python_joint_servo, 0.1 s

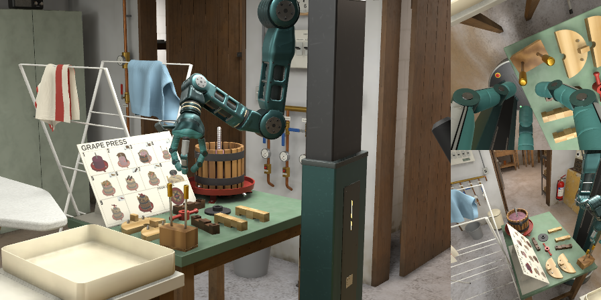R joints -52 -1 126 35 -100 125, 224 282 245, 7 4 -100, 49 -87 0, 29, tips 0 -23 153, 20 11 152, -20 12 152. Torso joints 842. Base. Camera -900 1703 621, 56 -81 -18, -82 -57 0
arm.servo_j([-0.915, -0.014, 2.193, 0.616, -1.754, 2.189])
arm.gripper.move(0.029)
arm.move_thumb(0.000, -0.023, 0.153)
arm.move_index(0.020, 0.011, 0.152)
arm.move_middle(-0.020, 0.012, 0.152)
torso.move(0.842)
base.move(0.000, 0.000, 0.000)

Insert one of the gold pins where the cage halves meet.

arm.servo_j([-0.933, 0.005, 2.115, 0.620, -1.741, 2.195])
arm.move_index(0.020, 0.012, 0.153)
arm.move_middle(-0.020, 0.012, 0.153)
